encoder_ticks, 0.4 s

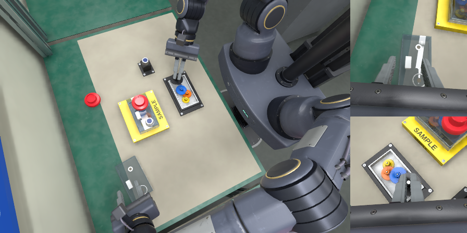R joints 4 19 -15 137 74 23 35, 367 -170 84, 36 50 -79, 81 -58 1, 6. L joints 0 65 -18 48 40 71 73, 668 130 85, 7 -66 -75, -99 -10 0, 46. Torso joints 499. Camera 562 127 687, -19 -24 -95, -91 42 7
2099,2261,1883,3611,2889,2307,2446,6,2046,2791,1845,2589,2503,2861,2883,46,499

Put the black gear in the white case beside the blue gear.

2123,2268,1901,3645,2950,2307,2354,0,2046,2791,1845,2589,2503,2861,2883,46,499
